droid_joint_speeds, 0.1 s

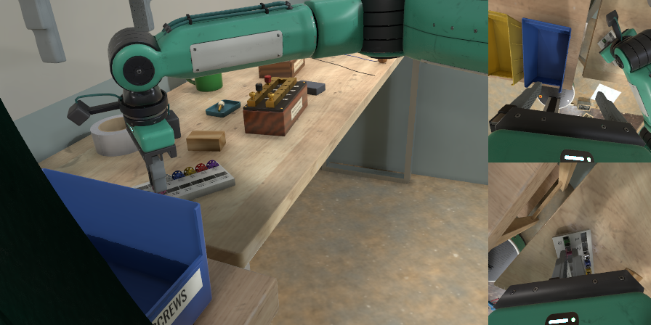R joints 87 41 -88 85 79 -88 -10, 693 -270 39, 12 -9 -99, 81 -57 15, 11. L joints 121 -1 -95 66 120 -98 68, 572 -113 315, 0 0 -100, 0 -100 0, 110. Torso joints 555. Camera 240 201 389, 46 -76 -46, -88 -47 -10

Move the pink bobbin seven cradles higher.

[-0.04, -0.05, 0.05, -0.18, 0.19, -0.06, -0.14, 0.93, 0.00, 0.00, 0.00, 0.00, 0.00, 0.00, 0.00, 0.00, 0.000]
